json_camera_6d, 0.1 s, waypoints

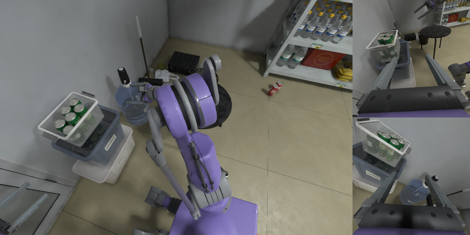R -234 -120 782, -85 -7 52, 16 -98 13, 80. L -515 269 558, 38 -57 73, 91 38 -17, 80. Camera 1362, 0 -53 -85
{"right": {"position": [-0.234, -0.120, 0.782], "rotation": [-0.500, -0.190, -0.845, 0.156, -0.979, 0.127], "gripper": 0.080}, "left": {"position": [-0.515, 0.269, 0.558], "rotation": [0.177, -0.731, -0.659, 0.909, 0.378, -0.175], "gripper": 0.080}}

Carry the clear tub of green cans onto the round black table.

{"right": {"position": [-0.234, -0.100, 0.813], "rotation": [-0.500, -0.191, -0.845, 0.157, -0.979, 0.128], "gripper": 0.080}, "left": {"position": [-0.515, 0.269, 0.558], "rotation": [0.176, -0.729, -0.661, 0.909, 0.378, -0.174], "gripper": 0.080}}
